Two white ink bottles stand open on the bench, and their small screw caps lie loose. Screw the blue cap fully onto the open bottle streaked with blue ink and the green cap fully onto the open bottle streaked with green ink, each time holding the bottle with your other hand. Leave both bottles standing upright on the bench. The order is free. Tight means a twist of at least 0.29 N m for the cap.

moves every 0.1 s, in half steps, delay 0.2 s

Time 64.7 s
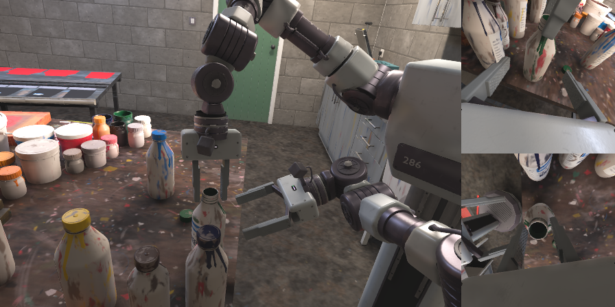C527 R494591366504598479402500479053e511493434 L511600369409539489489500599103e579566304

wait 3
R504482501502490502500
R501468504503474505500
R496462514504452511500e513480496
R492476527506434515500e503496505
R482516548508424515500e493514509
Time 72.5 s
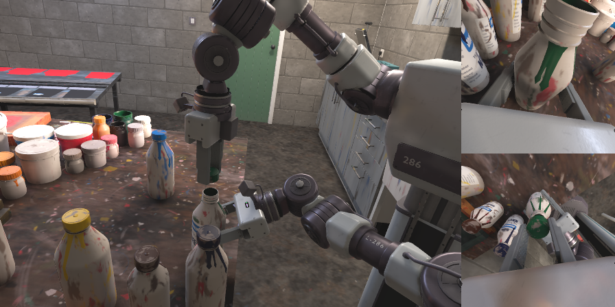C527 R494582367500600500541500591037e513488423 L487611367409539489488500599068e583582310

R504522499
R504518501
R504512501
hold
hold
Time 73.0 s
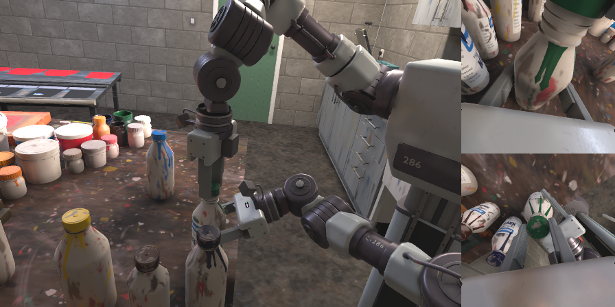C527 R494588367500600500541500591037e512491421 L487611367409539489488500599068e583582310

hold
R504502501
R504506501
R504510501
R502508500500508500500
R502504500500546500500e490518500
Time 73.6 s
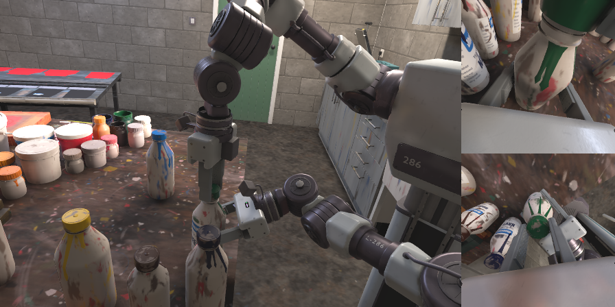C527 R494589367500600500541500591037e511492421 L487611367409539489488500599068e583582310

R504504501500590500500
R502504500500620500500
R504504501500626498500
R502504500500626498500e486524500
R504504501500626500500
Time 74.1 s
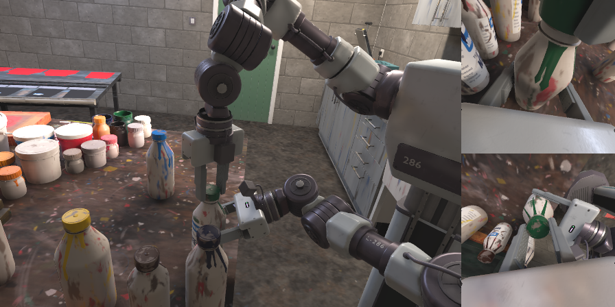C527 R494589367500600500594500535037e510494422 L488611367409539489489500599068e583582310

R504502501500626500500
R504502501500628500500e490520500
R504502499500626498500e494512497
R504502499500626500500
R504502499500624500500
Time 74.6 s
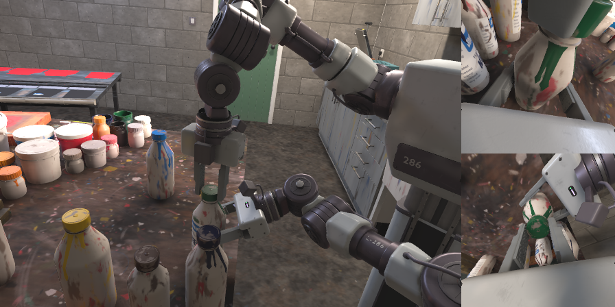C527 R494590367500600500577500437037e508498423 L488611367409539489489500599068e583582310

R504502501500626500500
R504502499498626500500e498502498
R504500499500626500500
R504500499500626500500
R504500499500626500500e498504498
